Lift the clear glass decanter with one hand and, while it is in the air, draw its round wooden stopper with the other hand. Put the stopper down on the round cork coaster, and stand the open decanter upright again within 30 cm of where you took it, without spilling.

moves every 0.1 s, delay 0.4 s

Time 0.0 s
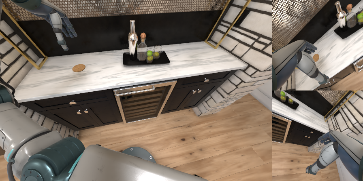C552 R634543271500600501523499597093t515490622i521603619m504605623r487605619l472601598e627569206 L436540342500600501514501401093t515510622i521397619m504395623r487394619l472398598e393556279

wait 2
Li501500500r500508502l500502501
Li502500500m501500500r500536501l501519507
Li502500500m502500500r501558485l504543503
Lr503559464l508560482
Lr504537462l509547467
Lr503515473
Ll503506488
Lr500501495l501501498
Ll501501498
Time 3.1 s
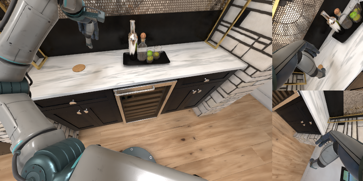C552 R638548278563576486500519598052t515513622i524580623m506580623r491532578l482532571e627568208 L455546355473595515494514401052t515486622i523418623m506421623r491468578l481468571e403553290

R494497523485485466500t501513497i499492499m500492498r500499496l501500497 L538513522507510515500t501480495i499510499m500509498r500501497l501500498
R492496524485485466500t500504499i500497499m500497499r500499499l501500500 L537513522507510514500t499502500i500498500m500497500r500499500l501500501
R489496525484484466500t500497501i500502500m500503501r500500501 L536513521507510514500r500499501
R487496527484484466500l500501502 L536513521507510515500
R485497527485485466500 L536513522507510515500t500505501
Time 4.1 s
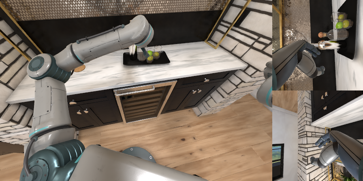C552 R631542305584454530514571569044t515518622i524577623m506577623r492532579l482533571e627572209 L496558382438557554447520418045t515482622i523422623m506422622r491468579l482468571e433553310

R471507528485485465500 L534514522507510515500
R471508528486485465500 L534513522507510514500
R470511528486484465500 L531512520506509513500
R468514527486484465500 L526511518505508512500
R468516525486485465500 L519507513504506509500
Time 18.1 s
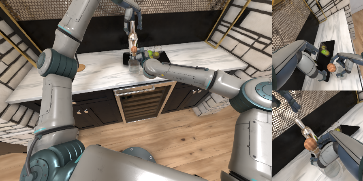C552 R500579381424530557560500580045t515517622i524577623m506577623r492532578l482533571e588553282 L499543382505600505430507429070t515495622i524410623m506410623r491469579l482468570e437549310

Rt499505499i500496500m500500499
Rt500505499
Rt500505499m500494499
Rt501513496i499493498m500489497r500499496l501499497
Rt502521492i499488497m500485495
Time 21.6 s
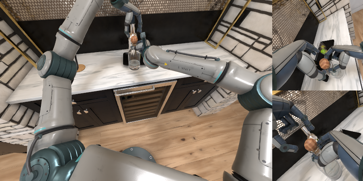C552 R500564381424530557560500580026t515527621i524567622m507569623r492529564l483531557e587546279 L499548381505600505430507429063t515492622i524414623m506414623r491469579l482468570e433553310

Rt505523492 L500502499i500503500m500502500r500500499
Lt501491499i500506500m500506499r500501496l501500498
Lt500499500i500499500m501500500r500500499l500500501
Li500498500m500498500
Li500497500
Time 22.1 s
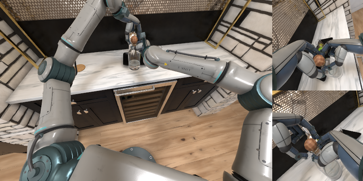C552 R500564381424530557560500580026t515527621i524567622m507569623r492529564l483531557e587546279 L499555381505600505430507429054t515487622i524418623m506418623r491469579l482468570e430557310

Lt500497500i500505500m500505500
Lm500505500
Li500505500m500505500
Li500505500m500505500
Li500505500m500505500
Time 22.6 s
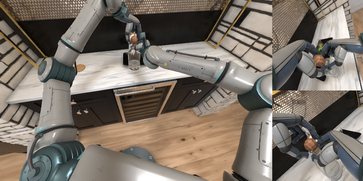C552 R500564381424530557560500580026t516527622i524567622m507569623r492529564l483531557e587546279 L499555381505600505430507429051t515485622i524419623m506419623r491468578l481468570e430557310

Lt500498500i500505500m500505500
Lt500497500i500505500m500505500
Lt499496500i500505500m500499500
Lt499496500i500506500m500499500
Lt500495499i500503499m500505498l501499500
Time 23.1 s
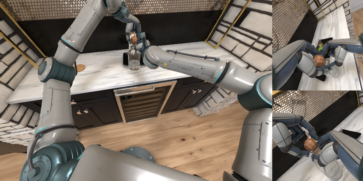C552 R500564381424530557560500580026t516527622i524567622m507569623r492529564l483531557e587546279 L499555381505600505430507429039t516481622i523426623m506428623r491468578l481468571e430557310

Lt502485496i499508498m500510497r500501496l501500497
Lt502481495i499510498m500511497l502501496
Li499510498r500501496
Lt502481495i499511498m499511497r500501496l502500496
Lr500501496l502500496
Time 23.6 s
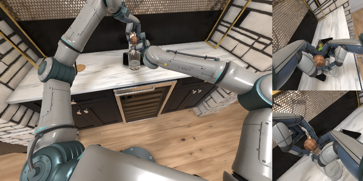C552 R500564381424530557560500580026t515527622i524567622m507568623r492529564l483531557e587546279 L499555381505600505430507429034t515479622i524430623m506429623r491468578l482468570e430557310

Lt502480494i498511498m499511497r500501496l501500496
Lt502479494r500501496l501501496
Lm500512496r500501496l500501496
Lt502478493i499512497r500501496
L500499499r500501496l500500498
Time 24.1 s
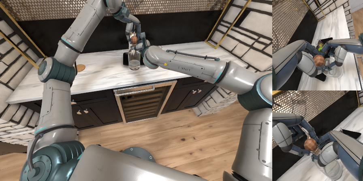C552 R500564381424530557560500580026t515527622i524567622m507568623r492529564l483531557e587546279 L499555381505600505430507429032t515478622i524431623m506430623r491470572l483469563e430557310

Lt503477493r500500496l501499498
Li498513498m500513496r500500496
Lt503476492i498513497
Lr500500497
Lt503475492i498514497m499514495
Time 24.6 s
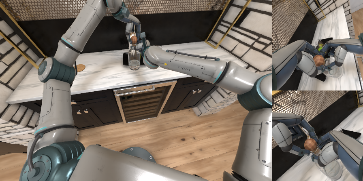C552 R500564381424530557560500580026t515527622i524567622m507568623r492529564l483531557e587546279 L499555381505600505430507429032t515478622i524431623m506430623r492472567l483470558e430557310

L500497499t503474491
L500495499
L500493499
L500490498
L500488498
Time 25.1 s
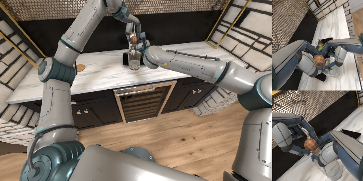C552 R500564381424530557560500580026t515527622i524567622m507568623r492529564l483531557e587546279 L499555381505600505430507429032t516478622i524431623m506430623r492472565l483469556e430557310

L500486499
L500483499
R499498499500500500500 L500487499
L500487499
L498486500
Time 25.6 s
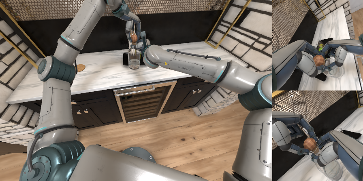C552 R501563381424530557560500580026t517526622i524567622m507568623r492529564l483531557e587546279 L500552381505600504430506429032t515477622i524431623m506430623r492472565l483469556e432554310

L490490501500499500500
L479495503501497500500
L465499505500495500500
L455502505500494500500
L451509506500493500500e473513492
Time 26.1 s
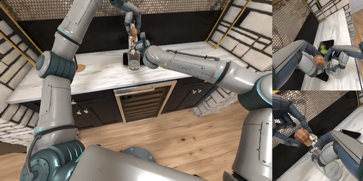C552 R500564381424531557560500580026t516527622i524567622m507568623r492529564l483531557e587546279 L499544381505600505430507429032t516477622i524431623m506430623r492472565l483469556e434550309

L452517506500493500500
L453521506500493500500
L454522506500493500500
Rt504524491i499491498m499488496 L453523506500493501500
L452523506500493501500
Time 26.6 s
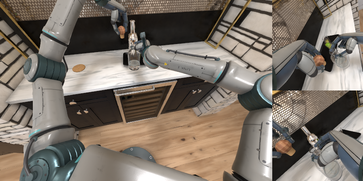C552 R500564381424531557560500580026t516527622i524567622m507568623r492529564l483531557e587546279 L478546384505600506438507422032t516477622i524431623m506430623r492472564l483469556e421554305

L452524506500493500500
L454523505500493500500
L454523505500493500500
L453523506500493500500
L453523506500493501500
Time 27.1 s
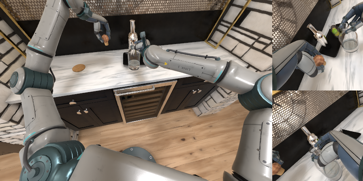C552 R500564381424531557560500580026t516527622i523567622m506568623r492529564l483531557e587546279 L452558387503600506448507415032t516477622i524431623m506430623r492472564l483469556e408562298

L454523506500493501500
L454524506500493500500
L455525506500493500500
L455526505500493500500
L456527505500493500500
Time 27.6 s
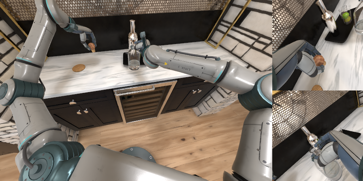C552 R500564381424531557560500580026t516527622i523567622m506568623r492529564l483531557e587546279 L427571391502600506460507409032t516477622i524431623m506430623r492472564l483469556e400567291

L458528505500493500500
L459528505500493501500
L465525504501494501500
L472521504501495500500
L480514503500496500500
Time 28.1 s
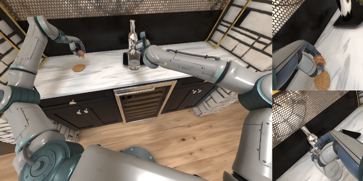C552 R500564381424531557560500580026t516527622i523567622m506569623r492529564l483531557e587546279 L402586394502600506472507404032t516477622i524431623m506430623r492472564l483469556e397570288

L487509501
Rt503523492 L494504500500499501500
L498501499
hold
hold
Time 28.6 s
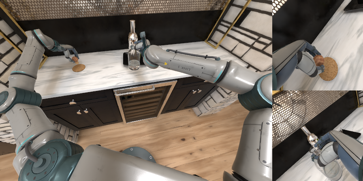C552 R500564381424531557560500580026t516527622i523567622m506569623r492529564l483531557e587546279 L386597396502600506482507402032t516477622i524431623m506430623r492472564l483469556e397572288

L499508501t501477493i498513497m500512496
L498517501t501481495i498511498m500510497
L498519501t501484495i499509498m500509497
Re500499500 L498515500t501486496i499508498m500507497e499508499
L499511500t500488497i499507499m500507498
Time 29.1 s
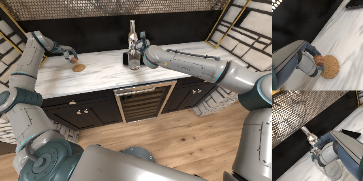C552 R500564381424531557560500580026t515527622i523567622m506569623r492529564l483531557e587546279 L385599396501600507482507402032t516477622i524431623m506430623r492472564l483469556e397573288

L500509499t500489498m500506499
L500505499i499506499m500505499
Lt501490498
hold
hold
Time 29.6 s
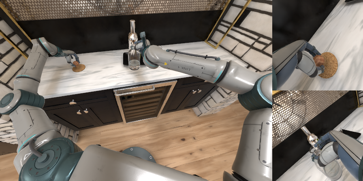C552 R500564381424531557560500580026t515527622i523567622m506569623r492529564l483531557e587546279 L384607397501600506482506402033t515479622i524431623m507430623r492472564l483469556e397576288

R500503500 L500502500t501495499i500503499m500503499r500500499
R500507500 L500501500t499500500i500500501m500500501r500500499l500500499
R500512500 Lt500502500i500498500m500498500r499500500l499500500
R500514499 Lt500504500i500496500m500496500r499500500l500500501
R500515499 Lt500510500i500488499m500488499r500500503l500500502
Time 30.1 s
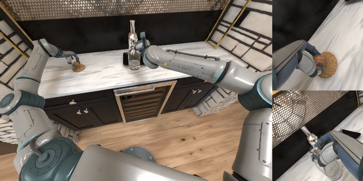C552 R500564381424531557560500580026t515527622i523567622m506569623r492529564l483531557e587546279 L384608397501600507482507402033t515478622i523431623m507430623r492472564l483469556e396576288

R500515499 L500497499t500516500i500482499m500482499r500499506l500500507
R500513499 L500490499t500512500l500499510
R500511499 L500482499t500506500l500500506
R500508499 L501473498r500498505l500500506
R500506499 L501467496r500498505l500500505
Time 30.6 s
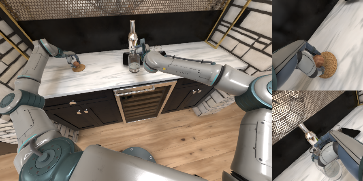C552 R500572381424531557560500580026t515527622i523567622m506569623r492529564l483531557e588550280 L384608397501600506482506402050t515486622i524421624m507421623r492472566l483469557e397576288

R500505499 L501463492r500499503
R501504499 L502463488r500499503
R501504499 L502468486l500499502
R500503499 L503474487
L502482491l500499502
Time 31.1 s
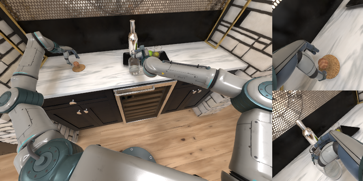C552 R500577381424531557560500580026t515527622i523567622m506569623r492529564l483531557e588552281 L384595395501600506482507402070t515495622i524410623m507410623r492469576l482469568e397572288

L501488495500500499500
L501494498
hold
hold
hold
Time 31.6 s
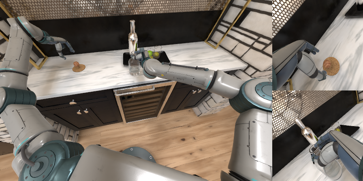C552 R500579381424531557560500580026t516527622i524567622m506569623r492529564l483531557e588553282 L386581390501600507482507402070t515495622i524410623m507410623r492468578l482468570e395569286

hold
hold
hold
hold
R501502499t502517495i499493499m499490497
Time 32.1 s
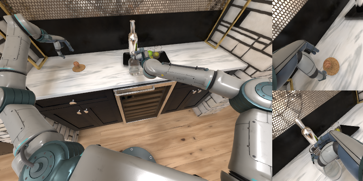C552 R500579381424531557560500580026t516527622i524568622m506569623r492529564l483531557e588553282 L386580389502600507482507402070t515495622i524410623m507410623r492468578l482468570e396568286

Rt501506499i500498500m500497499
Rt500499500i500501500m500501500r500500501
Rt499497500i500503500m500503500r500500501
R501501500t499495500i500504500m500505500r500500499
R503500499t499482499i500518500m500516499r500500504l500499505
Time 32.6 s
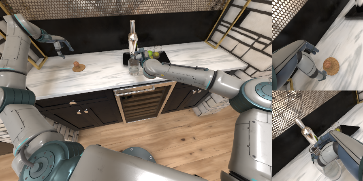C552 R500579381424531557560500580027t517527622i524568623m506569623r492529564l483531557e588553282 L386580390502600507482507402070t515495622i524410623m507410623r492468578l482468570e396568286

R508498494t499478500i500524499m500521500r499499506l500499507 L500500500
R515498488i500516499m500515499r499501509l499500506
R524497482t499492500l500501504
R530495478r499502505e531500478
R534491475r500502504l500501506
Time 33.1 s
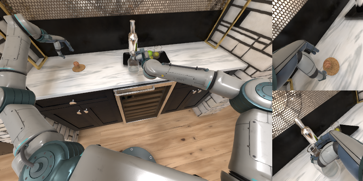C552 R501580380424531557560500580052t516514622i524581623m507582623r493529567l483531559e589553281 L386580389502600507482507402070t515495622i524410623m507410623r492468578l482468570e396568286

R534488475r500501503l500501506
R530487477
R525489481l500501502
R518492487
R511495492
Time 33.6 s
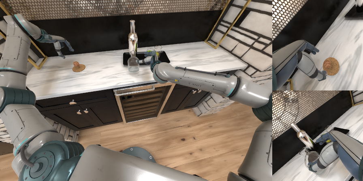C552 R516576369424530557560500580075t515502622i524592622m507592622r491531577l482531567e605552269 L386580390502600507482507402070t515495622i524410623m507410623r492468578l482468570e395568286

R505498496
hold
R500500501
hold
hold
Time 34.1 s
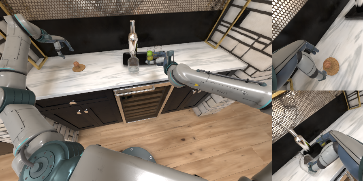C552 R526572361424530557560500580075t515502622i524592622m507592622r492531578l482532570e612551259 L386580390502600507482507402070t515495622i524410623m507410623r492468578l482468570e395568286

hold
hold
hold
hold
hold
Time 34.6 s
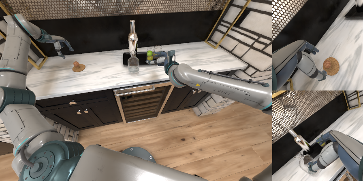C552 R526572361424531557560500580075t515502622i524592622m507592622r492531578l482532570e612550259 L386580390502600507482507402070t515495622i524410623m507410623r492468578l482468570e396568286

hold
hold
hold
hold
hold
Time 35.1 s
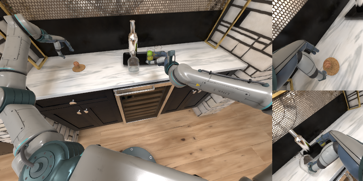C552 R526572361424531557560500580075t515502622i524592622m507592622r492531578l482532570e612550259 L386580390502600507482507402070t515495622i524410623m507410623r492468578l482468570e396568286

hold
hold
hold
hold
hold
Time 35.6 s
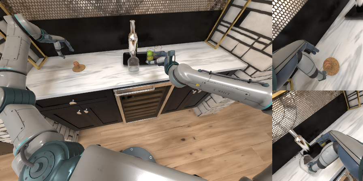C552 R526572361424531557560500580075t515502622i524592622m507592622r492531578l482532570e612550259 L386580390502600507482507402070t515495622i524410623m507410623r492468578l482468570e396568286

done
